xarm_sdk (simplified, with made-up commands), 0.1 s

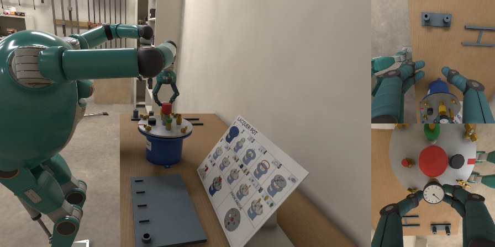R 498 -8 249, -1 -2 -100, -100 -2 1, 34, tips 0 -26 144, 12 26 146, -12 25 146. L 435 272 302, 1 0 -100, 100 0 1, 33, tips 0 26 146, 12 -24 147, -12 -24 147. Base. Camera 296 -1024 561, 27 89 -37, 96 -26 9
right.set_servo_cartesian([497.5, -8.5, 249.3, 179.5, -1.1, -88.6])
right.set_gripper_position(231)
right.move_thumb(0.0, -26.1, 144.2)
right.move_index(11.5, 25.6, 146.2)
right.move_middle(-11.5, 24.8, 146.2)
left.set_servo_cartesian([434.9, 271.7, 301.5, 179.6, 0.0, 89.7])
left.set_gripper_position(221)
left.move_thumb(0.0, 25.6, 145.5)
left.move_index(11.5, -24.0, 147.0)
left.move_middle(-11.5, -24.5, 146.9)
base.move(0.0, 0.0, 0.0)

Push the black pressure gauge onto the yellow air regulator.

right.set_servo_cartesian([496.8, -8.0, 251.6, 179.7, -1.0, -88.6])
right.set_gripper_position(141)
right.move_thumb(0.0, -22.3, 142.7)
right.move_index(11.5, 22.1, 145.3)
right.move_middle(-11.5, 21.2, 145.2)
left.set_servo_cartesian([434.4, 271.7, 301.2, 179.6, 0.1, 89.7])
left.set_gripper_position(219)
left.move_thumb(0.0, 25.5, 145.6)
left.move_index(11.5, -23.9, 147.0)
left.move_middle(-11.5, -25.0, 146.9)
base.move(-0.1, 0.0, 0.0)
